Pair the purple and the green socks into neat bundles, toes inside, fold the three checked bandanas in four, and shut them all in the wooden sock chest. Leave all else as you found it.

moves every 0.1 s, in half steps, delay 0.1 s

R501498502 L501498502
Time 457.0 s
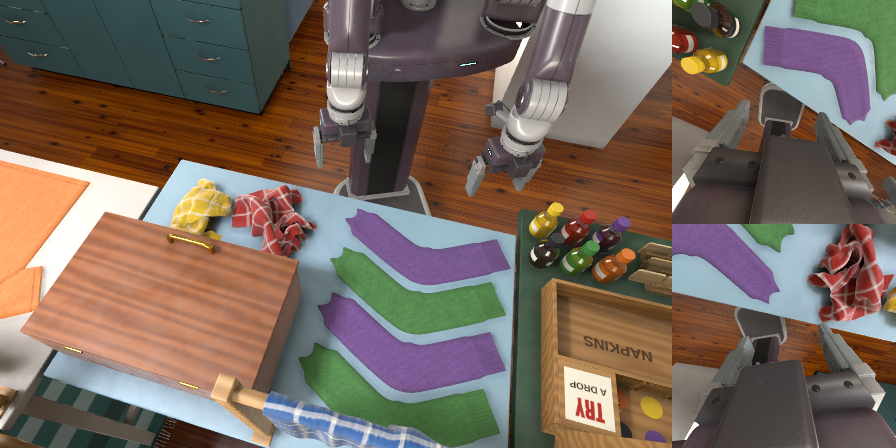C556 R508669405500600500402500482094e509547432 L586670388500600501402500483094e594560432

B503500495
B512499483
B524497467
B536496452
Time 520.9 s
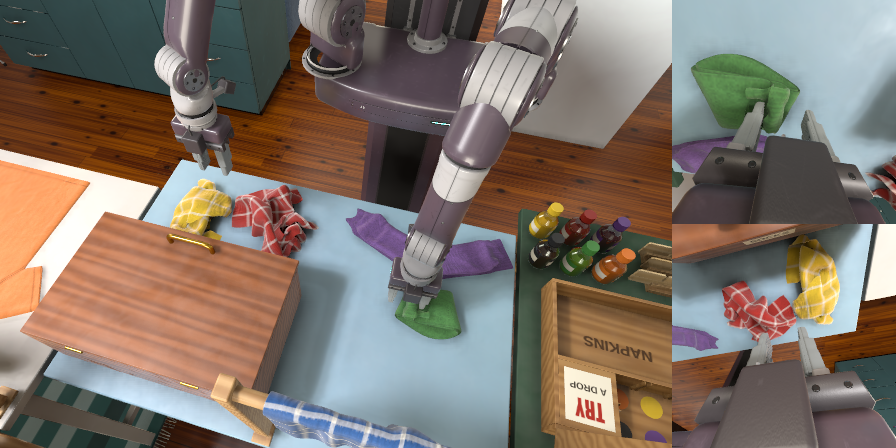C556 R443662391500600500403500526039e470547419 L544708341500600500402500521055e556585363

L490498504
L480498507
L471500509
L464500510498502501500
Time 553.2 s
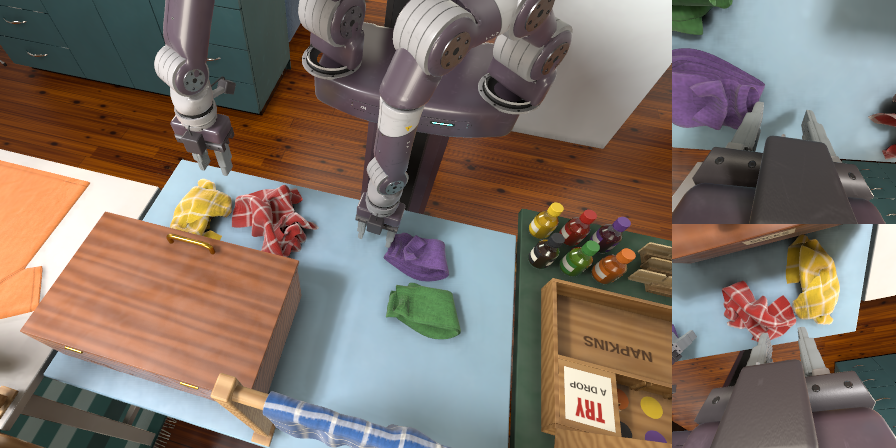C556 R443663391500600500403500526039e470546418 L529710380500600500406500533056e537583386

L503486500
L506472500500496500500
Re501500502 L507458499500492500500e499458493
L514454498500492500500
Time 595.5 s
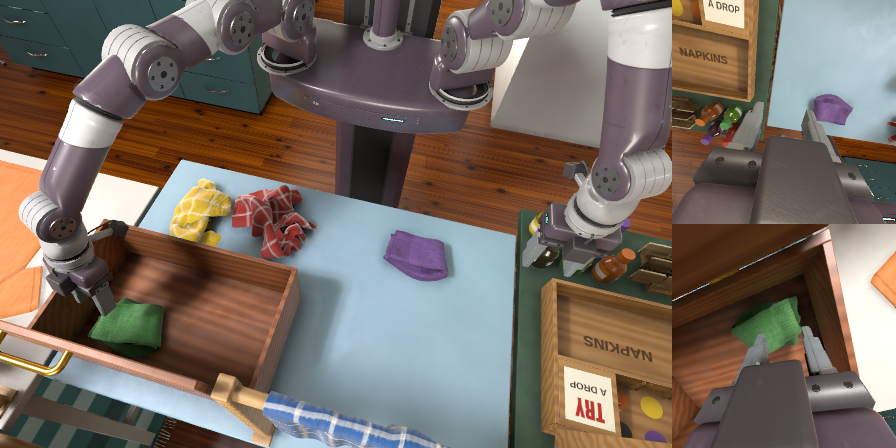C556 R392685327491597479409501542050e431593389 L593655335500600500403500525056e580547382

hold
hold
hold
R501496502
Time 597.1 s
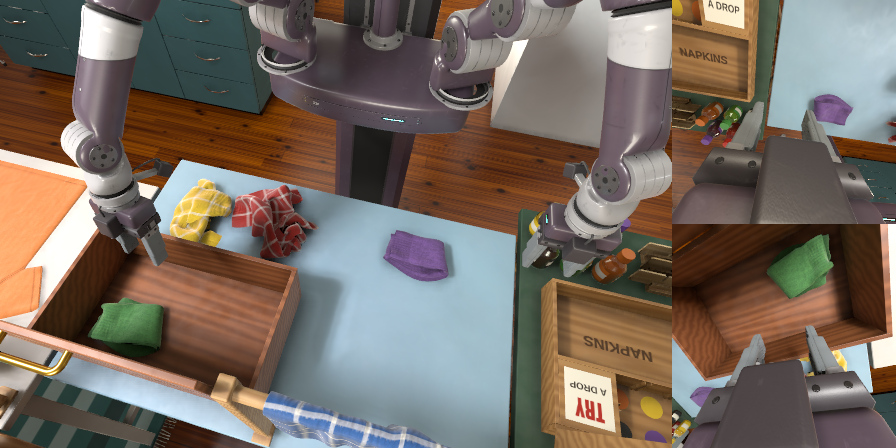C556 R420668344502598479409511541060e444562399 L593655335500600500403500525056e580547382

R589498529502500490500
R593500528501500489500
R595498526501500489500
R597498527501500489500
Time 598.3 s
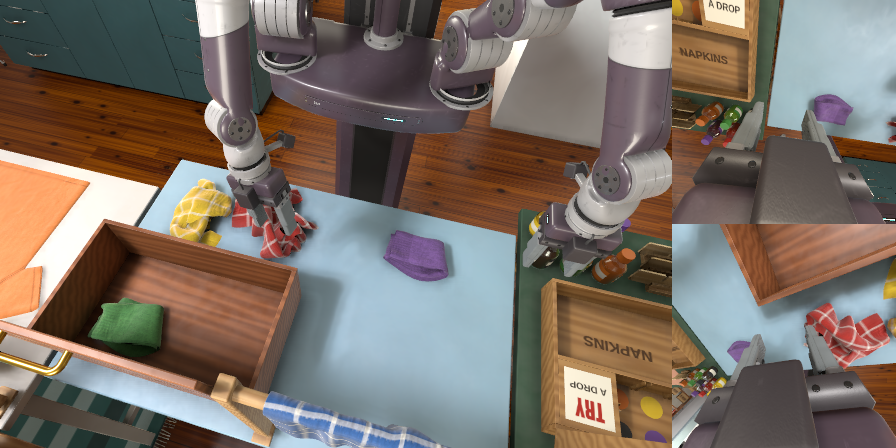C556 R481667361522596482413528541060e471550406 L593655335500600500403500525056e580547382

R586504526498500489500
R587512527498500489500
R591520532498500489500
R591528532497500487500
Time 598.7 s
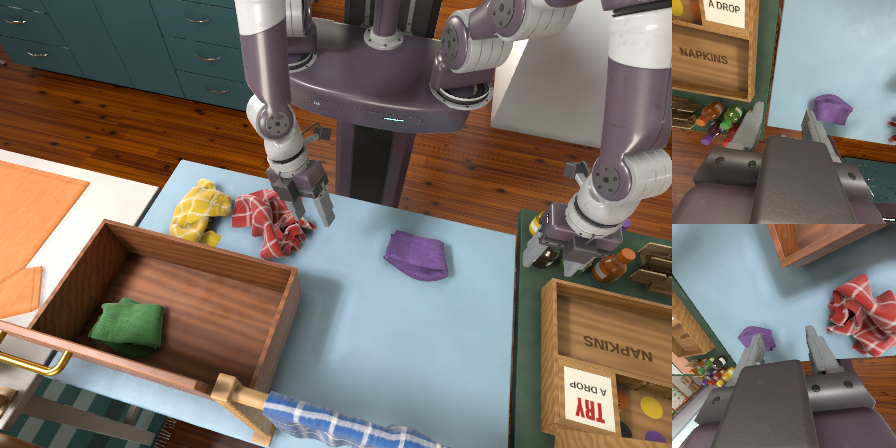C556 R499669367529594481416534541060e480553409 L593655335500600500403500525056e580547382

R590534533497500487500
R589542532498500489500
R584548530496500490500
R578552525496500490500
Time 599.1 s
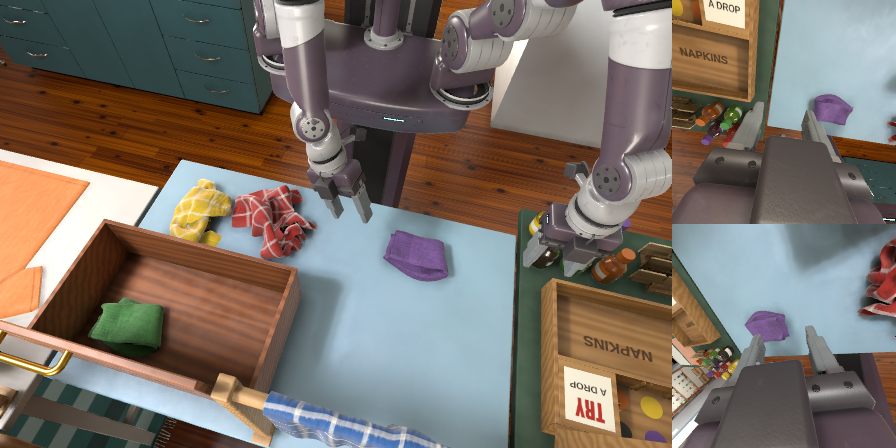C556 R518678374535591479418541541060e489563413 L593655335499600500403500525056e580547382

R569554522497500487500e532564509 Le500500500
R560556517497500487500
R549560511496500490500
R538562504498500491500
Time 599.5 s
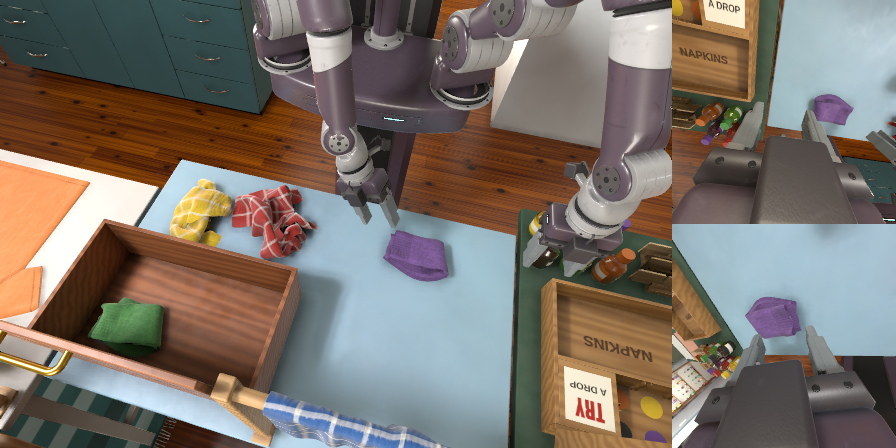C556 R532690378542588478422547540060e495576414 L593655335499600500403500525056e580547382

R527566500498500494500e521568482 Le500500500
R520572499e523568475 Le500500500
R513566499e519562479 Le500500500
R506548500
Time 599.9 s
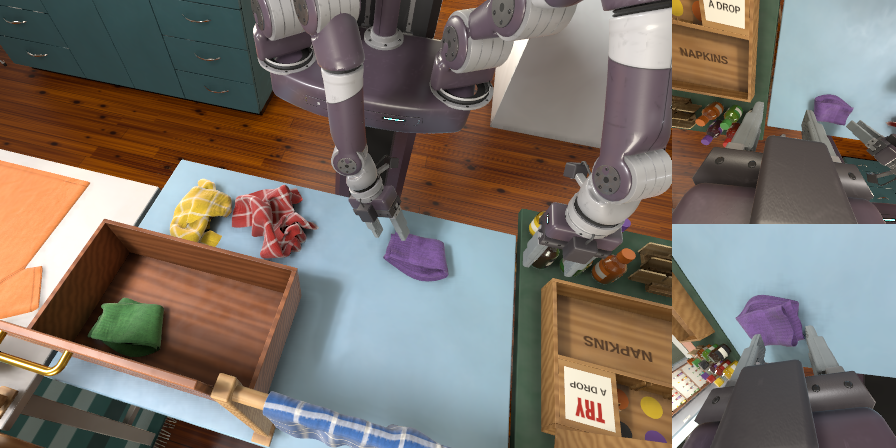C556 R537705378544587477423549540060e500590410 L593655335500600500403500525056e580547382

R504526499
R510510496
R516502494
R522500489
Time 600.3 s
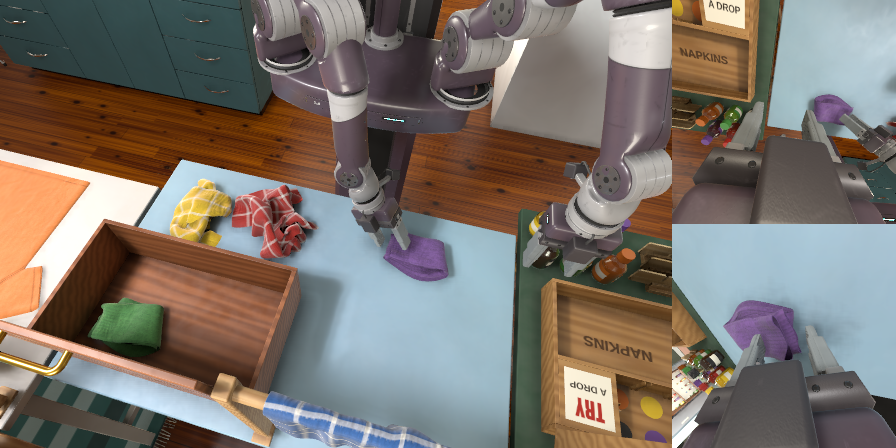C556 R539710377544587477423550540060e502594409 L593655335500600500403500525056e580547382

R524500487
R521500490
R512500495
hold
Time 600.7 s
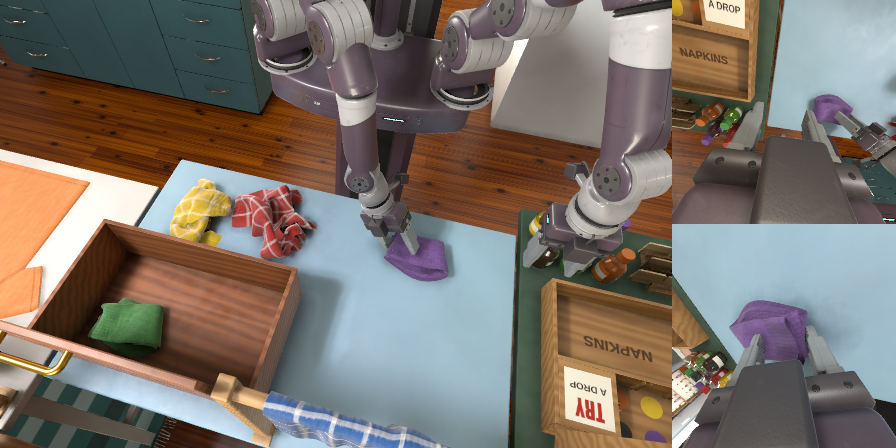C556 R544710374544587477423550540060e504595408 L593655335499600500403499525056e580547382

hold
hold
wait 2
R497498500
hold
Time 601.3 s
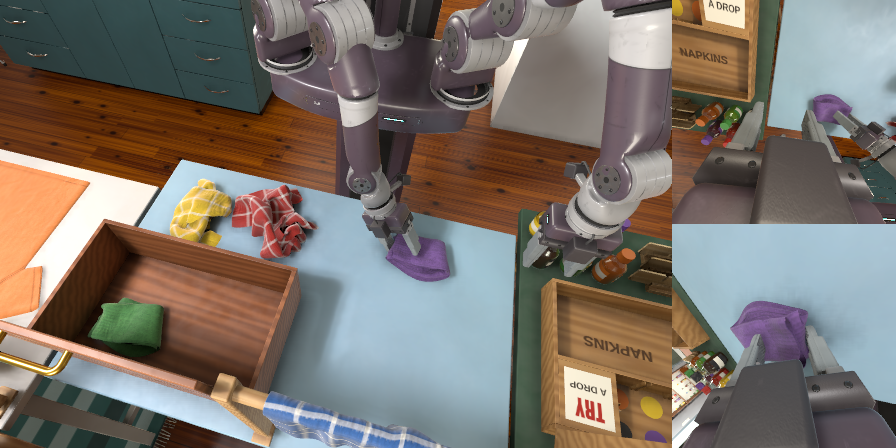C556 R544710374544587477423550540060e504595408 L593655335499600500403499525056e580547382

hold
hold
R497502503500500500493
R497506503
R497506503500500500493
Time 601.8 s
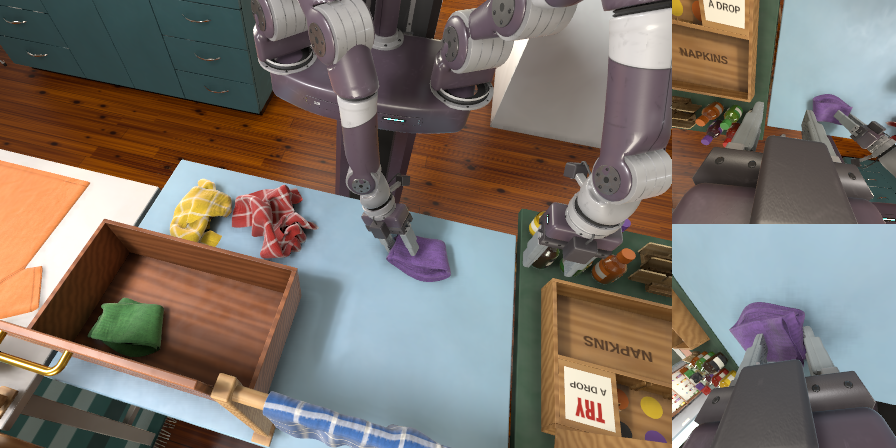C556 R544711374544587477423550540052e504596408 L593655335499600500403499525056e580547382

R497506503
R497508503499500498493
R497510503
R500508503500500500493
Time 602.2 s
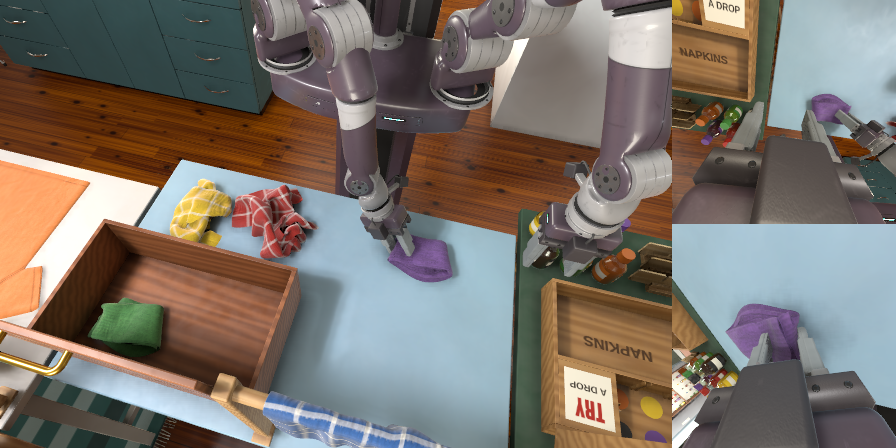C556 R543712374545586477423550540038e504597408 L593655335499600500403500525056e580547382

hold
R500504500500500500493
hold
R500500500499500498493
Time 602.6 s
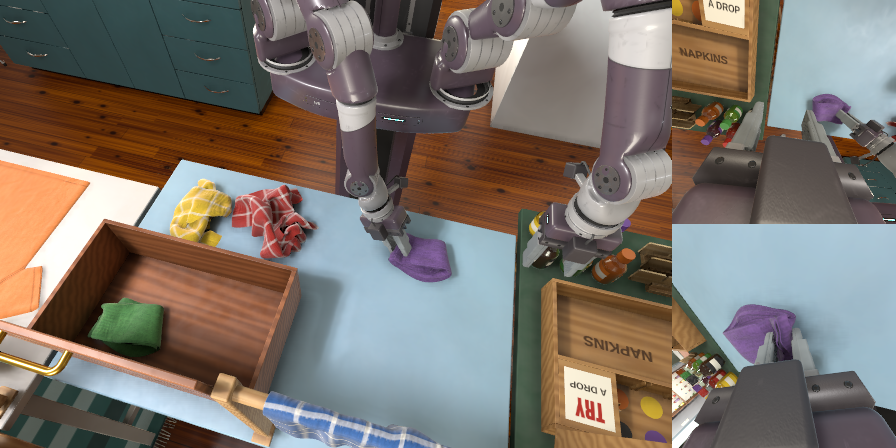C556 R543713374544587478423549540024e504597407 L593655335499600500403499525056e580547382

hold
R498498504500500500493
hold
R498500504500500500495
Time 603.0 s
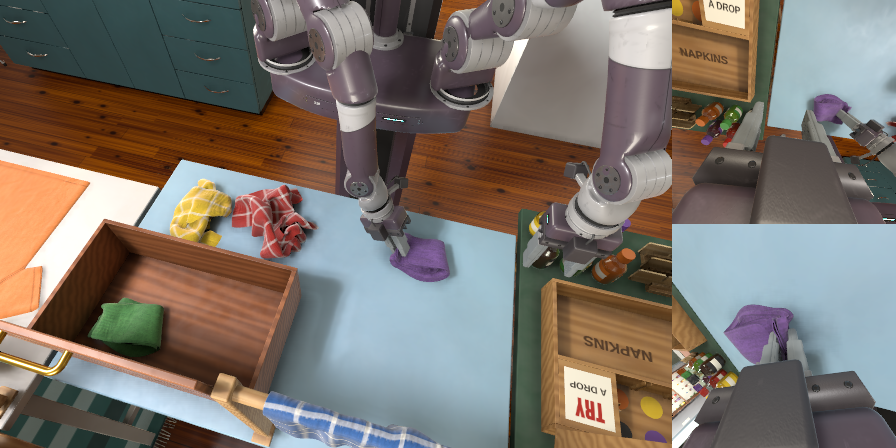C556 R543713374544587477423550540013e504598407 L593655335499600500403500525056e580547382

hold
hold
R498494501
R500486500500500503496
R503472500
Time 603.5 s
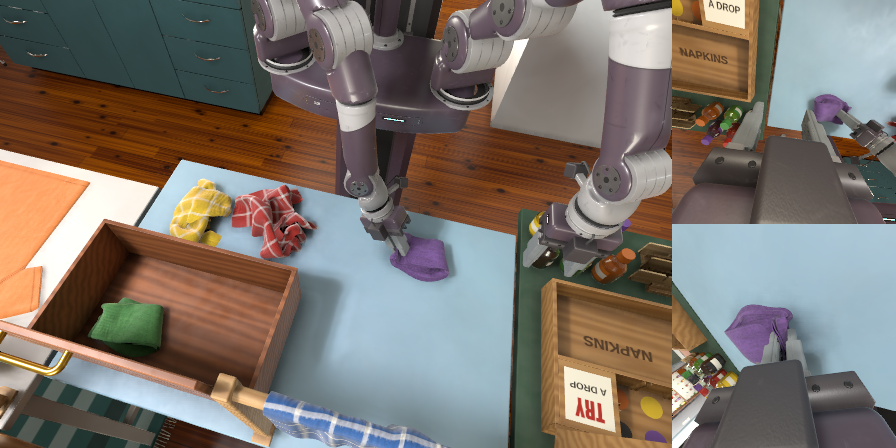C556 R543712374544587477423550540011e504596408 L593655335499600500403499525056e580547382

R504460499503500503500
R507454496504500505500
R509454495502500506500
R513454494504498507500
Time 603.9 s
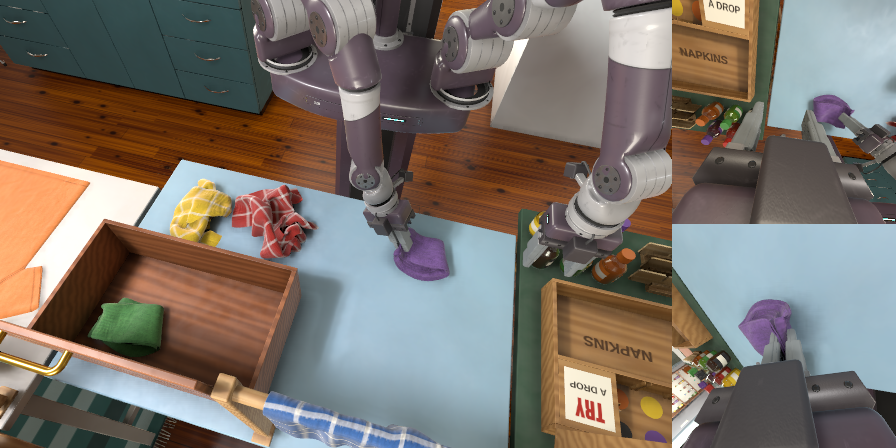C556 R545704373542588478422547541011e505588408 L593655335499600500403500525056e580547382

R516456494505498509500
R519460494505498509500
R519464494505498509500
R516474497505498506500
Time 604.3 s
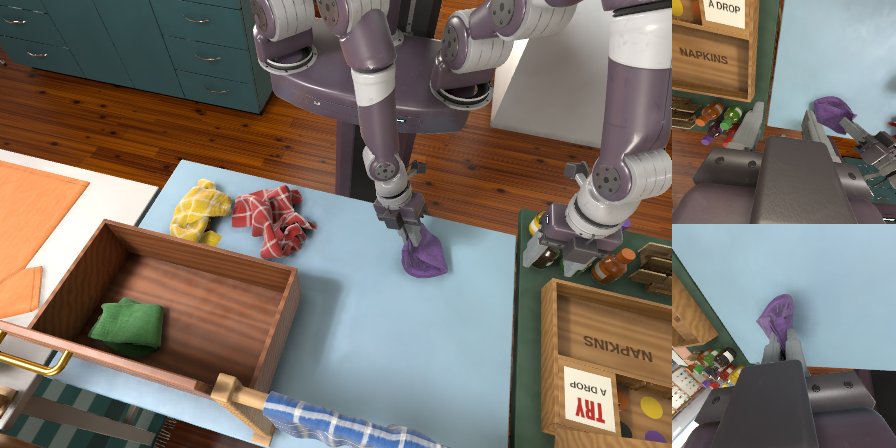C556 R548696372537591481419541541011e509580406 L593655335499600500403500525056e580547382

R509482498503500503500
R504490499501500502500
hold
hold
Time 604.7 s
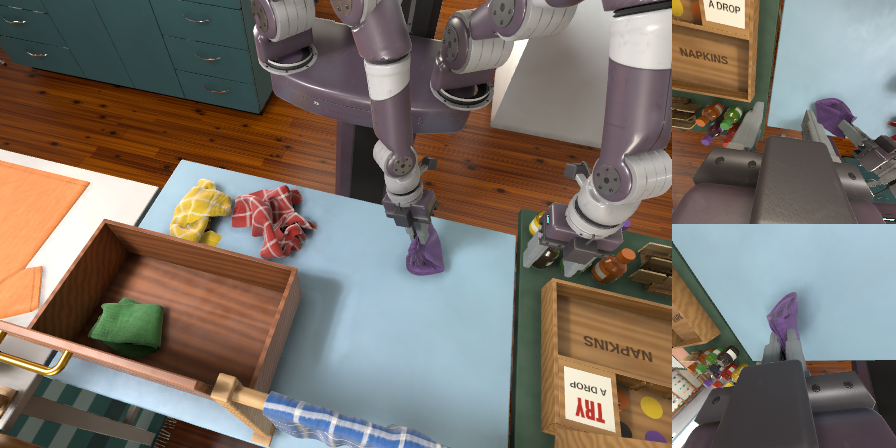C556 R550692370534593483417538542011e513575403 L593655335499600500403500525056e580547382

hold
hold
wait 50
R498488501
R497474500501500502500
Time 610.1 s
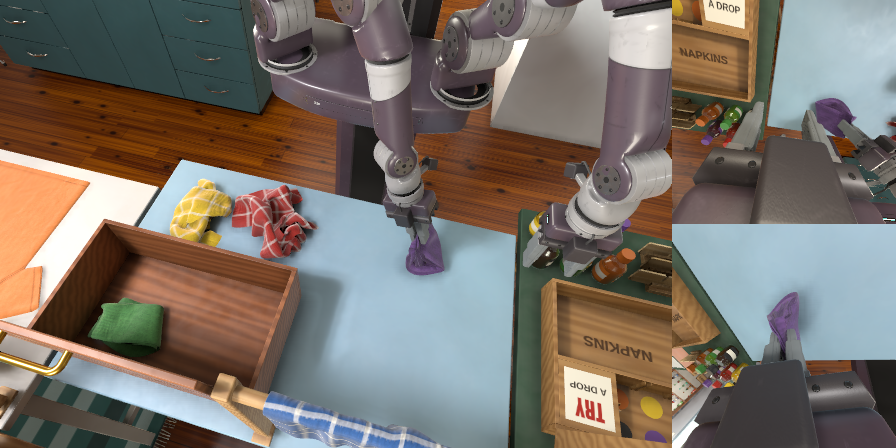C556 R550692370534593483417538542011e513575403 L593655335499600500403499525056e580547382

R496454498501500504500
R495438497502500506500
R495432494504500507500
R491434492507500508500
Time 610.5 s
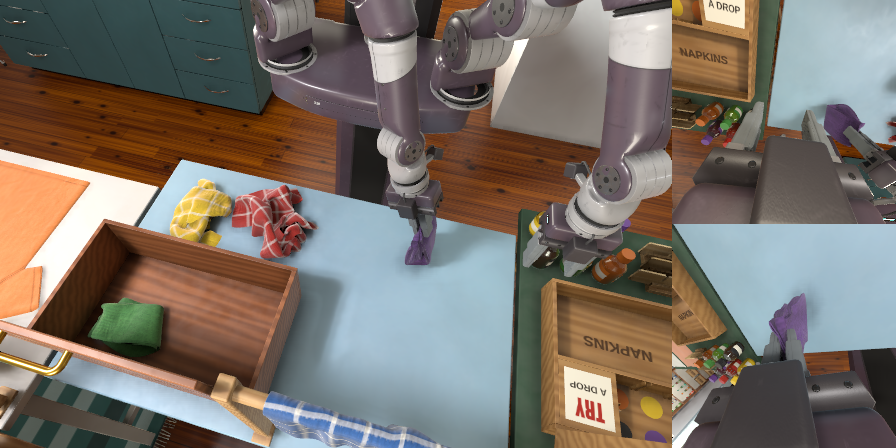C556 R550679369531594485416534542011e513563402 L593655335499600500403500525056e580547382

R485440489504500507500
R480442486502500506496
R468442485502500506504
R456444486
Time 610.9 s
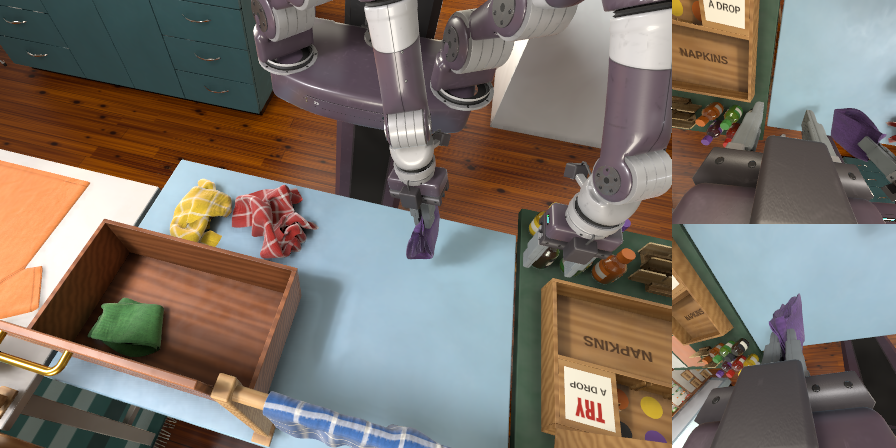C556 R547667365527595487415530542010e508554405 L593655335499600500403499525056e580547382

R443446483501500504500
R435450483501500504500
R427454484501502504500
R423458485501500504500
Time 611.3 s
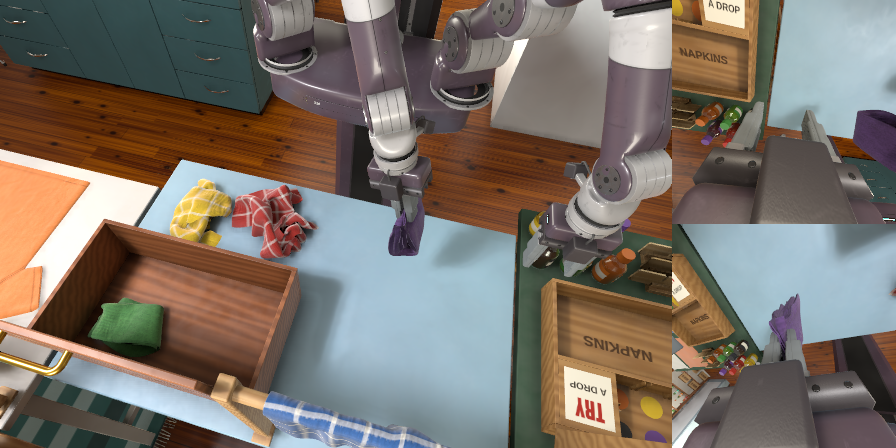C556 R536657362525596487414528543010e501549408 L593655335499600500403499525056e580547382

R420464485502500506500
R422470483
R423478482501500504500
R426488482501500504500
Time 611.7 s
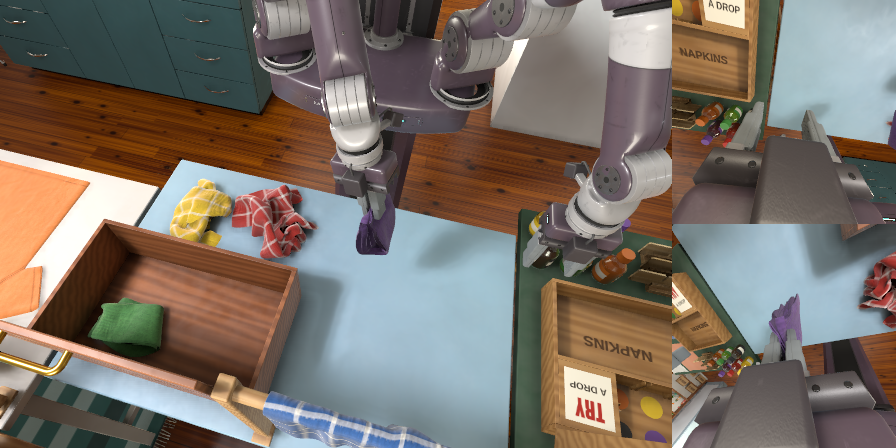C556 R518650357522597489413525543010e489544410 L593655335499600500403499525056e580547382

R429492482503500503500
R429494482503500503500
R426494482
R423494482500500503500
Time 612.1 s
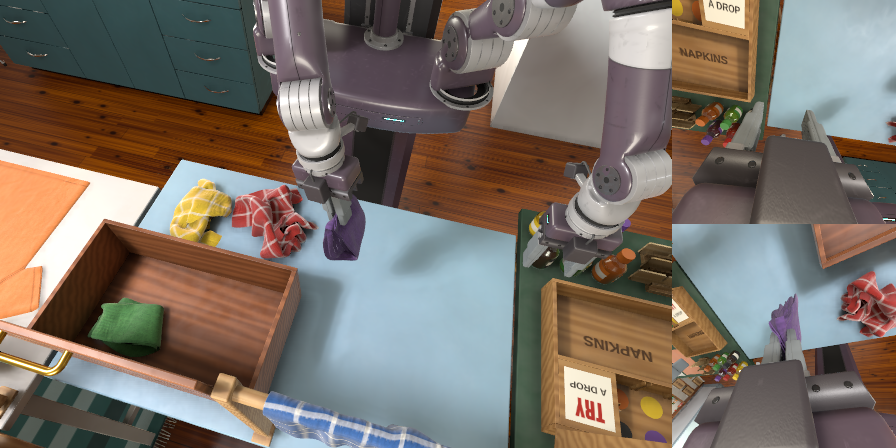C556 R503649352521597490413523544010e482545408 L593655335499600500403499525056e580547382

R423494482501500504500
R425496481
R423496482501500504500
R422496483
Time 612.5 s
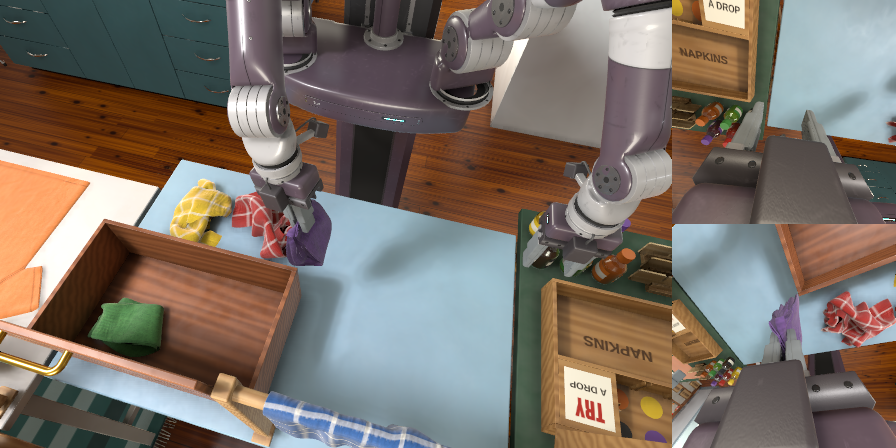C556 R489648348519598491413521544010e477545406 L593655335499600500403499525056e580547382

R423496485500500503500
R422498486500500503500
R423498490501500504500
R424498492
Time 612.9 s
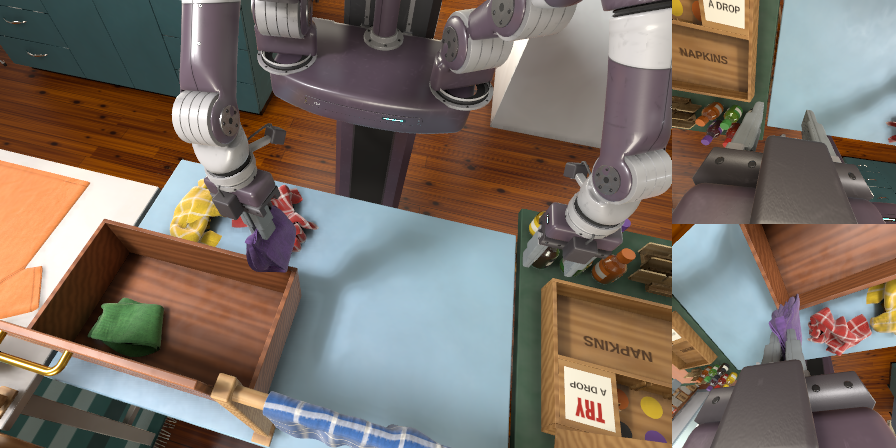C556 R471648344517598492412519544010e468548403 L593655335499600500403499525056e580547382

R425498496501500504500
R425498499
R422504499
R418508503500500503500
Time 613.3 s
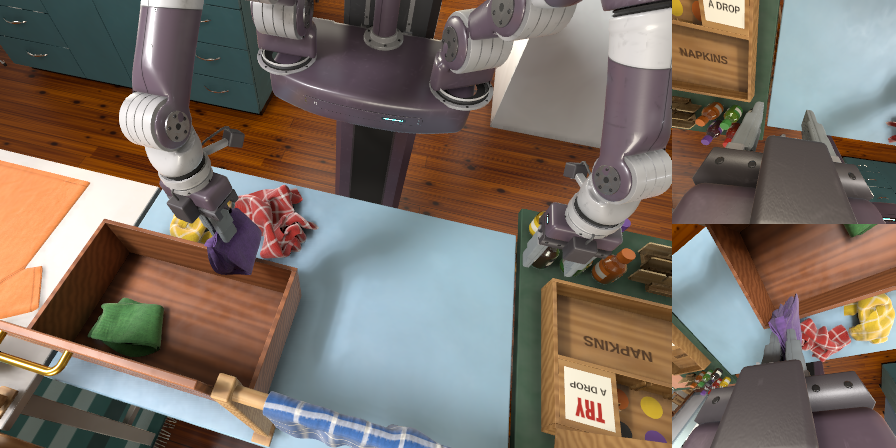C556 R455648342516598493412518544010e461551402 L593655335499600500403499525056e580547382

R413514504501500504500
R415518505
R420522506
R427526508500502503500
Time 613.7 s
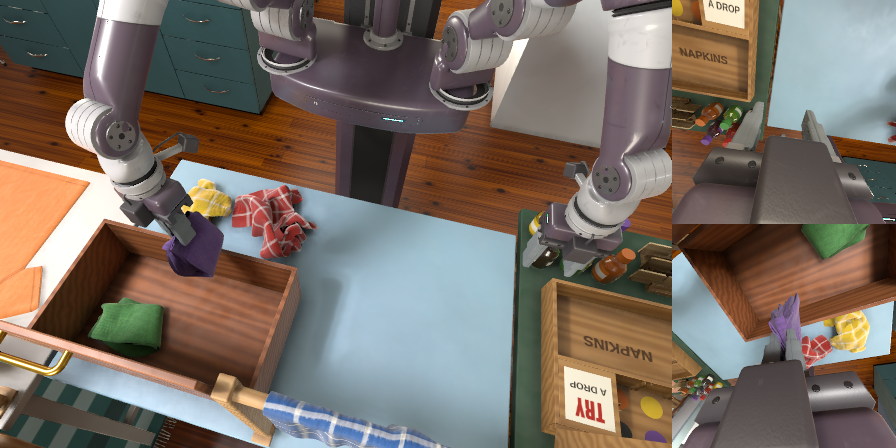C556 R437652342515599493412516544010e451556399 L593655335499600500403500525056e580547382

R436528508501502504500
R450532509501500504500
R463538509
R471546509
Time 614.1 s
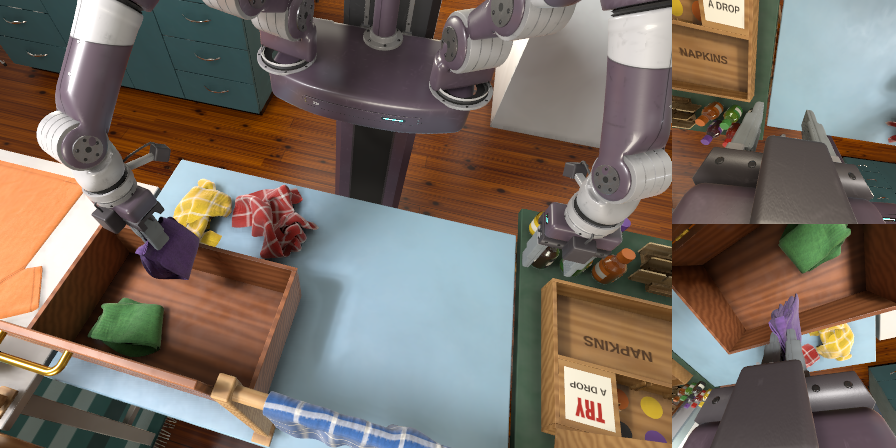C556 R426658343513599494411514544010e446560398 L593655335499600500403500525056e580547382

R477558510
R478568508
R482574507
R488574508
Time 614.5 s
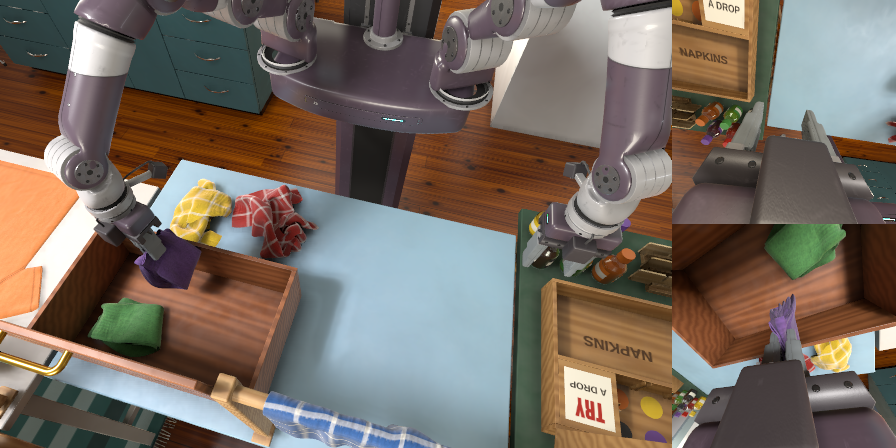C556 R421673345513599494411514544010e440570394 L593655335499600500403500525056e580547382

R495558507
R500538506
R500522506
R495514504
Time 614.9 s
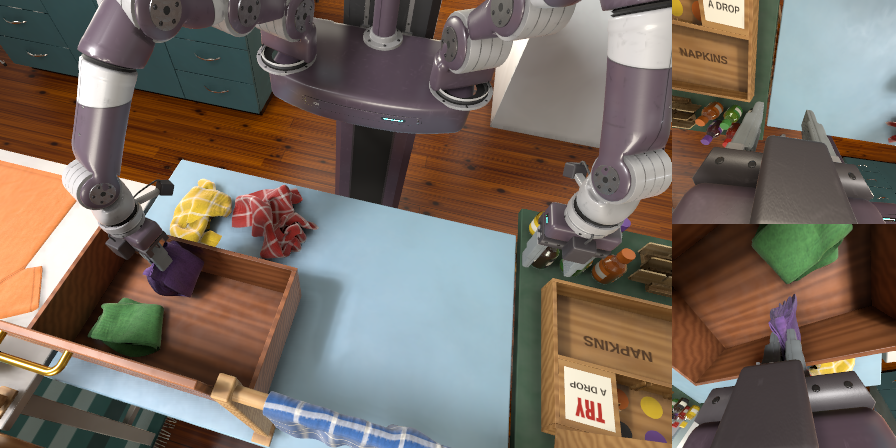C556 R420683346513599494411514544010e438575392 L593655335500600500403500525056e580547382

R490518506
R484526509
R478532511
R474532512501500504500
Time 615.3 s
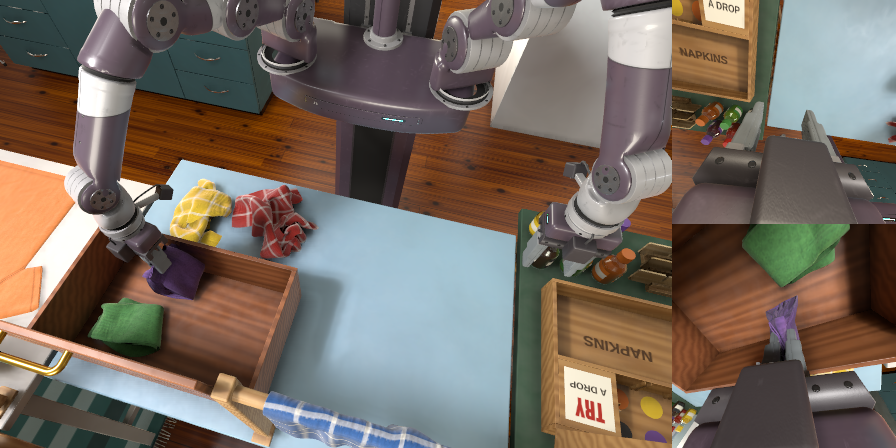C556 R417688347513599494411514544010e435580391 L593655335500600500403500525056e580547382

R469530513502500506500
R468528515504500507500
R468528515504500507500
R468530515502500509500
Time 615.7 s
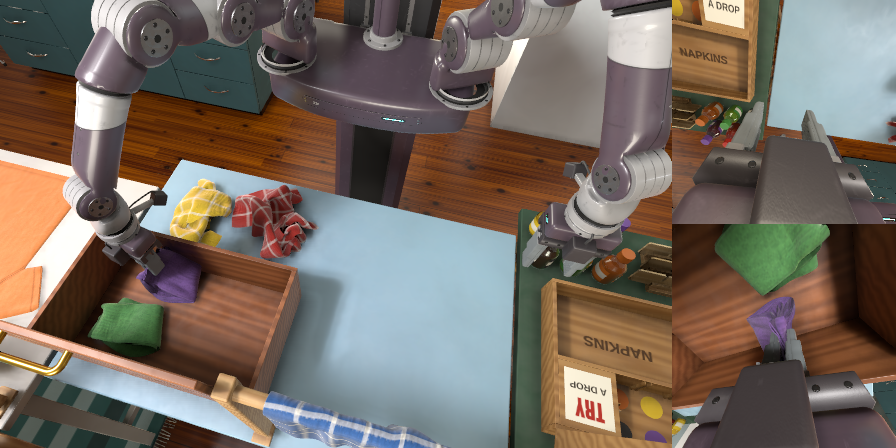C556 R411694349509599496411510544010e432585391 L593655335500600500403500525056e580547382

R466530513
R469530513
R472528511
R474526510
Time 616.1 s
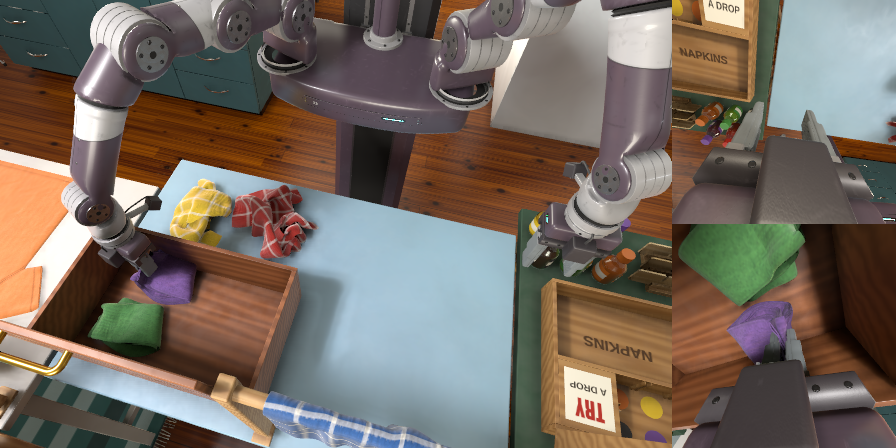C556 R403702352507600497411507544010e427593391 L593655335500600500403500525056e580547382

R481520509
R488512508
R495504504
hold
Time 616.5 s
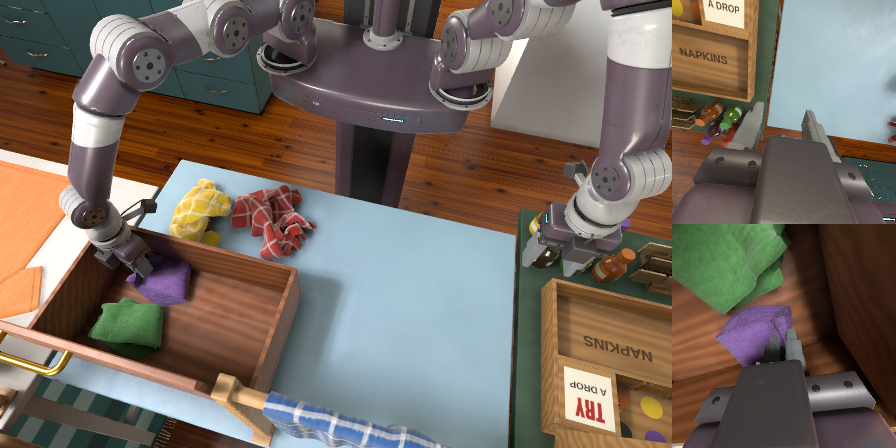C556 R400705353506600497411507544010e426596392 L593655335500600500403500525056e580547382

hold
hold
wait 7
R498496504503500503540
R492492507504500507500
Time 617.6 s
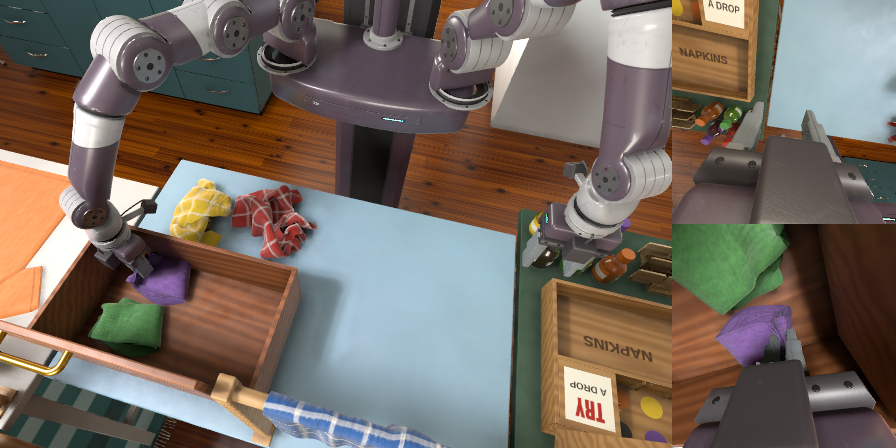C556 R400705353506600497411506545027e426596392 L593655335500600500403500525056e580547382

R490490506505500509500
R490490504504500507500
R494494502502500506500
hold
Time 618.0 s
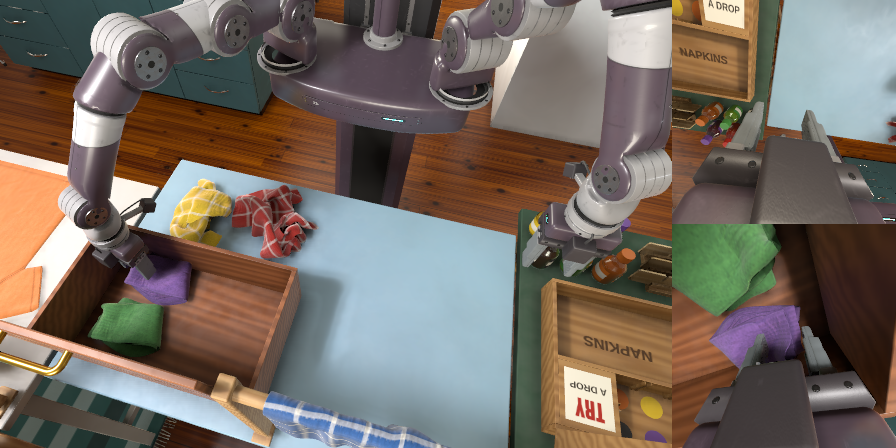C556 R398704353500600500411500545050e427595391 L593655335500600500403500525056e580547382

R500498503
hold
hold
R501484502
R501468502
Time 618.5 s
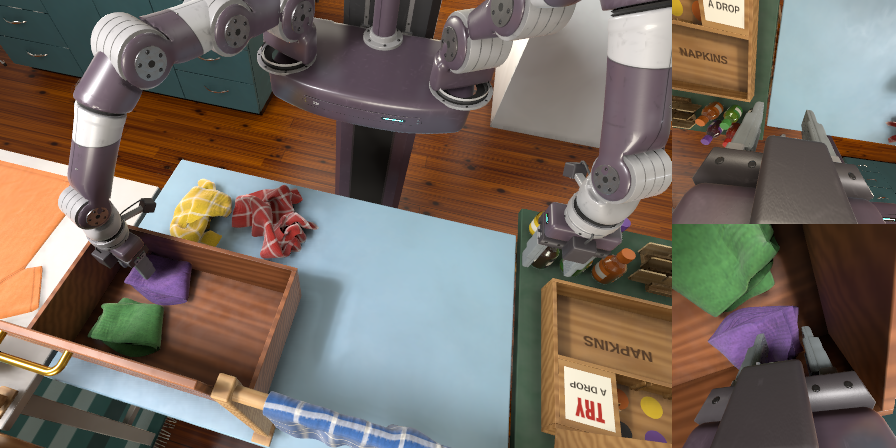C556 R398704354500600500410500545050e427595391 L593655335500600500403500525056e580547382

R501442502
R503422503
R504410502
R507410502
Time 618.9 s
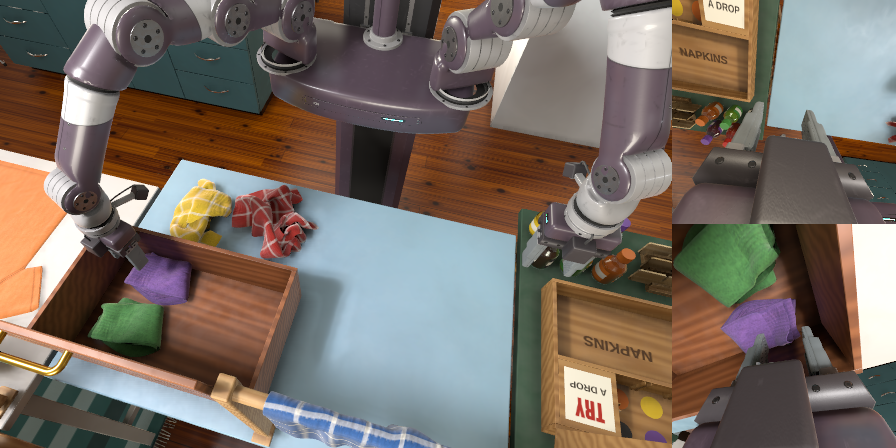C556 R398691354500600500410500545050e428586393 L593655335500600500403500525056e580547382

R514412509502498499500
R521414519502494499500
R536424535502490499500
R550438552502490499500
